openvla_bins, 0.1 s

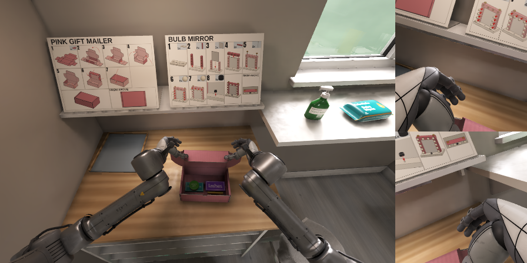R 144 82 741, -62 21 75, 56 -55 62, 64, tips 12 11 134, 25 90 136, 6 91 136, -11 91 131. L -69 76 747, 65 24 72, 51 57 -65, 64, tips 12 -11 134, 25 -90 136, 7 -91 135, -11 -91 132. Base. Head 2 45. Camera 1573, 0 -71 -70

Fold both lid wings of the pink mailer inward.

128 132 134 122 127 131 156 128 128 128 128 128 128 128 128 128 128 128 128 128 132 134 122 129 126 157 128 128 128 128 128 128 128 128 128 128 128 128 128 128 128 128 128
